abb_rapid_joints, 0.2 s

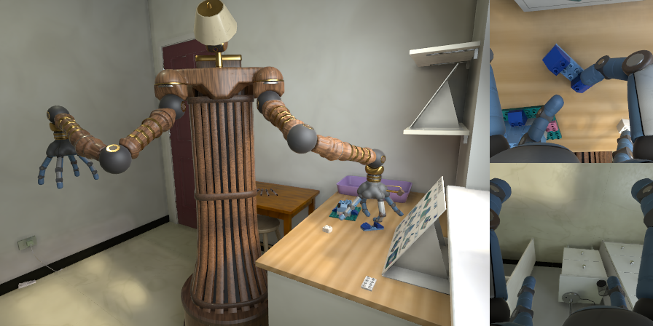R joints 17 64 75 123 -75 -115 -144, 230 -701 286, 0 0 -100, 98 17 0, 195, tips 0 -110 179, 109 0 179, 0 109 179, -109 0 179. L joints 1 74 112 110 -67 -76 64, 367 655 50, 0 0 -100, 100 2 0, 41, tips 0 30 163, 141 0 162, 0 -30 163, -145 0 159. Torso joints 370. Base. Camera 1487 -11 566, -98 8 -20, 9 100 -4
T_ROB_R: MoveAbsJ [17.2,64.4,75.5,123.3,-74.7,-115.3,-143.8], vmax, fine, tool0;
T_ROB_R: g_MoveTo 195.4;
T_ROB_R: Set_thumb [0.0,-109.6,178.9];
T_ROB_R: Set_index [109.4,0.0,179.0];
T_ROB_R: Set_middle [0.0,109.4,179.0];
T_ROB_R: Set_ring [-109.4,0.0,179.0];
T_ROB_L: MoveAbsJ [0.6,74.4,112.1,109.9,-67.0,-75.7,64.3], vmax, fine, tool0;
T_ROB_L: g_MoveTo 40.7;
T_ROB_L: Set_thumb [0.0,30.2,162.9];
T_ROB_L: Set_index [140.7,0.0,162.2];
T_ROB_L: Set_middle [0.0,-30.1,162.8];
T_ROB_L: Set_ring [-144.6,0.0,158.9];
Set_torso [369.9];
Set_base [0.0,0.0,0.0];

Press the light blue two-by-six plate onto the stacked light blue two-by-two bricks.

T_ROB_L: MoveAbsJ [0.7,74.3,112.2,109.7,-67.0,-75.6,64.4], vmax, fine, tool0;
T_ROB_L: g_MoveTo 40.5;
T_ROB_L: Set_thumb [0.0,30.8,162.4];
T_ROB_L: Set_index [145.7,0.0,157.5];
T_ROB_L: Set_middle [0.0,-30.4,162.4];
T_ROB_L: Set_ring [-146.9,0.0,157.0];
Set_base [0.1,-0.1,0.0];
